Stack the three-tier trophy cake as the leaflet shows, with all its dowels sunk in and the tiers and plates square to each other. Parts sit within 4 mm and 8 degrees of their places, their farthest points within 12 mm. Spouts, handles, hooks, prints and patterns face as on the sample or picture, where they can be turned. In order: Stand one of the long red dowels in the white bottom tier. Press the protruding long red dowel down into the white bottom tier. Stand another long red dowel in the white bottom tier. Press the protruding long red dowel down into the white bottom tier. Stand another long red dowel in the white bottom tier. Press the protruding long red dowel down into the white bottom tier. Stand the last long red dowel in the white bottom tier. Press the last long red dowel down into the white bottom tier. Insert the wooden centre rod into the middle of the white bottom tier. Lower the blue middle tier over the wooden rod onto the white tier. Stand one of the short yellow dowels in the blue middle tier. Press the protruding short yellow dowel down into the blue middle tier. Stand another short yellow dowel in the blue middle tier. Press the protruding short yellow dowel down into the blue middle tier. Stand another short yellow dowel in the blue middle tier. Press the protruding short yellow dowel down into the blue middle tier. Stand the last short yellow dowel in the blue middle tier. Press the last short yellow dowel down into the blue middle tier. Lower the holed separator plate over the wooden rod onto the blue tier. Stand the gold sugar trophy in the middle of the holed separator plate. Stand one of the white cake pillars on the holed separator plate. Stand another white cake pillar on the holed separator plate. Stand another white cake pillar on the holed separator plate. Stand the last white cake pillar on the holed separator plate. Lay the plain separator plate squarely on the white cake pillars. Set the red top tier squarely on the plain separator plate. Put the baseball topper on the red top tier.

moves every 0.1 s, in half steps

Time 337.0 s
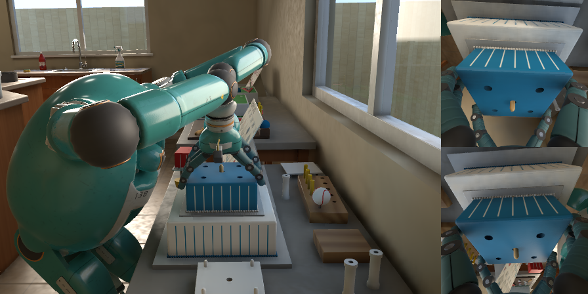C514 R499576463501596527400500502126t500409635i512590636m488588638e459529385 L499577489500597474600500497126t500590636i512409636m488411637e528509573

R500490500t500497497i500503498m500503497 L500488500t500502498i500496498m500496497
R500476500t500492493i500510495m500511494 L500476500t500509493i500491495m500491495
R500462500t500490491i500511494m500513492 L500462502t500512490i500490494m500489493e489478505
R500456500 L500456502t500510492m500491494e487474506
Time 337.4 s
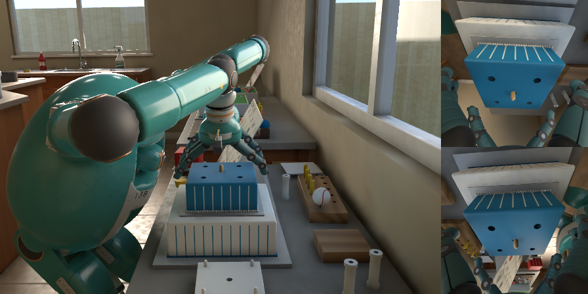C514 R499570464501596527400501502126t500401628i512599631m488599631e459527385 L499570489500597474600499497126t500599629i512400630m488401631e527506574

R500462500i500504497 L500462500
R500474500 L500474500
R500488500 L500488500
R500496500
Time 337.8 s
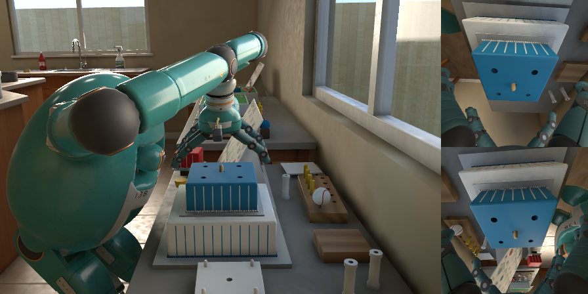C514 R499565464501596527400500502126t500399626i512602629m488601630e459525386 L499566489500597474600499497126t500602626i512398629m488398629e525503575

hold
hold
R498496486502500500500t500504504i500496503m500495503 L510500497t500496504i500504503m500505503
R496490467504502500500t500511510i500487508m500487508 L521500496502500500500t500488510i500513508m500513508
R493480441506504499500t500511510m500487508 L529500493t500488510m500513509
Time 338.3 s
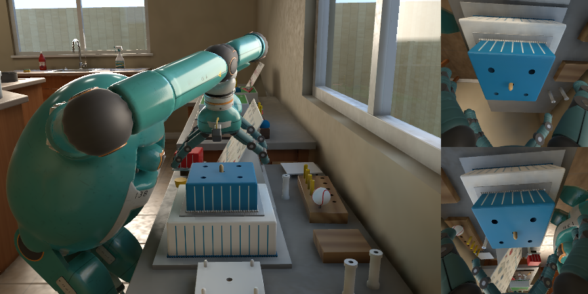C514 R499564460501596528400500503126t500402629i512598632m488596633e456525384 L501566489500597475600499497126t500598630i512402632m488403632e526504575

R490470420508504499500t500512509i500489507m500488508 L535500492502500498500t500486511i500511507m500512508
R487466406510504499500t500512509i500490507m500489508 L546500489502498498500t500487509i500510506m500510506
R486464400510504499500t500512508i500487508m500488508 L554500486504498500500t500486509i500513509m500514509
R486464398510504499500t500511507i500487508m500487507 L560500485504498500500t500486506i500512508m500513507
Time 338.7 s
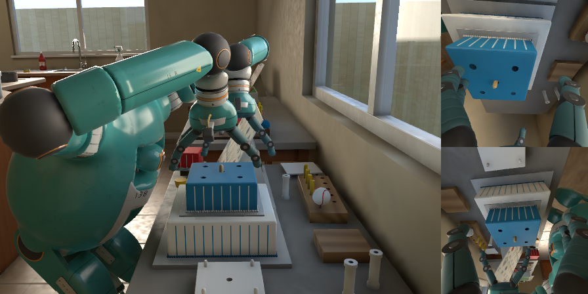C514 R496557441503594535400501506126t500417641i512584641m488582642e436523378 L511566487500597477600499498126t500582642i512416641m488417641e527506574

R488464400510504499500t500511505i500488506m500493504 L564500486504498500500t500489504i500512506m500512506
R489468410508504501500t500503501i500495502m500494502 L566500488t500492501i500514503m500513502
R491474426506504501500t500501500i500496501m500496501 L566500488504498498500t500497500i500514501m500511501e502502486
R494482449504504500500t500499500i500497501 L567500492504498498500t500498500i500512500m500512500
